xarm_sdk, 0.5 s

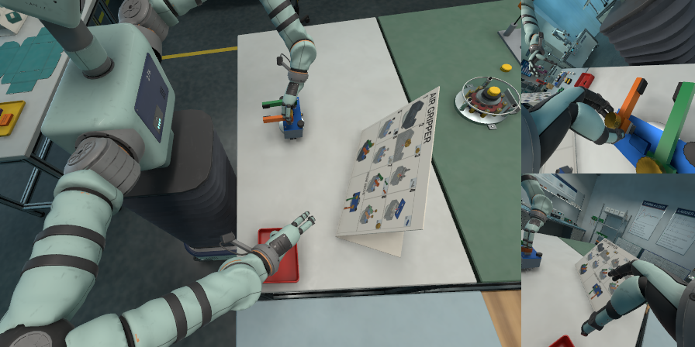R 387 -306 1086, 14 50 -85, 88 32 34, 81, tips 13 -10 103, 18 89 104, 3 90 105. L 423 126 985, 0 1 -100, 41 91 1, 33, tips 13 -17 105, 18 -61 105, 3 -62 106. Base. Camera 381 -484 1714, -8 46 -88, 99 -4 -12
right.set_servo_cartesian([387.2, -306.5, 1086.4, 158.2, -23.5, 119.2])
right.set_gripper_position(850)
right.move_thumb(12.6, -10.3, 103.3)
right.move_index(17.8, 89.0, 104.3)
right.move_middle(3.4, 89.6, 105.3)
left.set_servo_cartesian([422.9, 126.1, 984.8, 179.5, 0.1, 155.8])
left.set_gripper_position(343)
left.move_thumb(13.2, -16.6, 104.9)
left.move_index(17.8, -61.5, 105.3)
left.move_middle(3.1, -61.9, 105.5)
base.move(0.0, 0.0, 0.0)

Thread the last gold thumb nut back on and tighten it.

right.set_servo_cartesian([387.3, -307.1, 1086.1, 158.2, -23.5, 119.2])
left.set_servo_cartesian([422.8, 125.8, 985.1, 180.2, 0.1, 205.6])
left.set_gripper_position(345)
left.move_thumb(13.1, -16.0, 104.9)
left.move_index(18.3, -61.7, 105.7)
left.move_middle(3.1, -62.0, 105.5)
base.move(-0.1, 0.0, 0.0)
